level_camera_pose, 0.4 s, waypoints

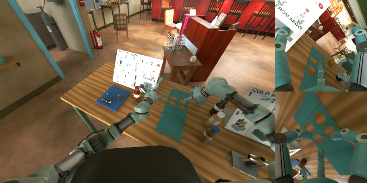R 370 569 465, -7 90 42, -19 40 -90, 47, tips 0 -32 132, 27 16 133, -27 16 133. L 134 499 511, 47 8 88, 21 -98 -2, 142, tips 0 82 147, 71 -41 147, -71 -41 147. Base. Camera 1534, 0 73 68, 100 0 0
R593642366493590542481540410047t500500500i500500500m500500500 L533625378547508588521402498142t500500500i500500500m500500500 B500500500

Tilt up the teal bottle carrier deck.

R595661372500600500506500400048 L547649378557548567542413527142
